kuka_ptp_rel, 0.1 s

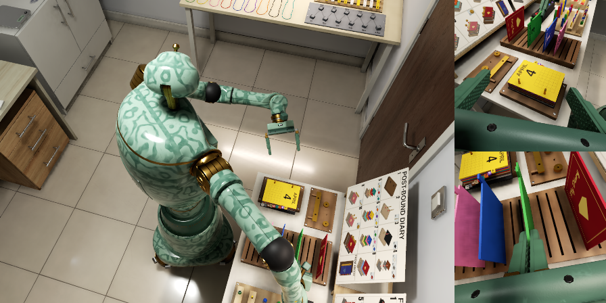R joints 1 102 -81 86 21 65 1, 201 -558 118, 55 48 -68, 65 -76 -1, 3. L joints 55 -3 -56 57 -106 85 -114, 433 -168 200, -38 -81 -45, -85 49 -18, 110. Torso joints 374. Base. Camera -187 -711 1521, 27 44 -86, 84 -55 -2

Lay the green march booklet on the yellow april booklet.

R: PTP_REL {A1 0.07, A2 3.74, A3 -0.37, A4 2.65, A5 -0.16, A6 1.24, A7 0.12}
R: GRIP(0.0)
L: PTP_REL {A1 0.01, A2 -0.04, A3 -0.01, A4 -0.05, A5 -0.01, A6 -0.01, A7 0.00}
